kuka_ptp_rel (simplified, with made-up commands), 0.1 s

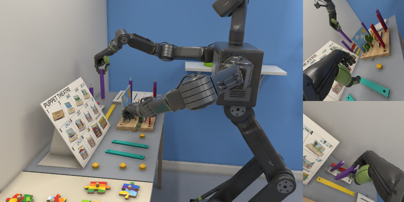R joints 85 23 -63 67 48 -79 36, 683 -159 1076, 6 -4 -100, 100 0 6, 5, tips 15 31 124, 16 58 125, 7 45 62, -10 42 56, -22 42 51. L joints 93 63 -121 118 16 -4 61, 450 128 922, 25 -35 -90, -52 74 -43, 45, tips 15 -17 124, 21 -77 125, 4 -77 125, -12 -78 122, -27 -79 109. Torso joints 430. Base. Camera 260 1255 1413, 10 -94 -32, -99 -11 2

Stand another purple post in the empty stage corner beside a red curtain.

R: PTP_REL {A1 1.91, A2 -0.50, A3 0.48, A4 2.36, A5 0.69, A6 -4.12, A7 1.23}
R: GRIP(0.0)
L: GRIP(45.4)
